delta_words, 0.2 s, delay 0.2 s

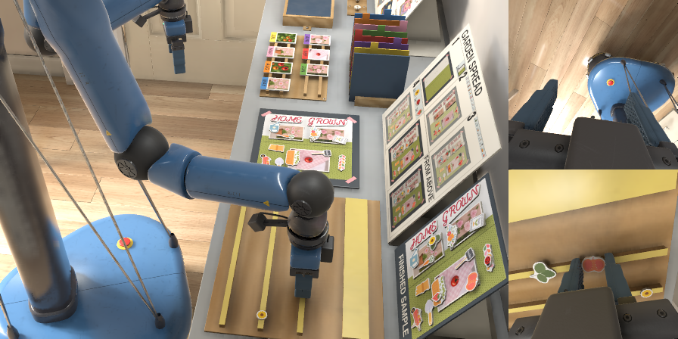R 89 930 727, 0 100 0, -12 0 -99, 32. L -205 917 1457, 0 100 0, 23 0 -97, 94. Base. Camera 953, 0 67 74, 100 0 0

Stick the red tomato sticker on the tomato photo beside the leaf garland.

R up 11 away 2 close 9 B500500500
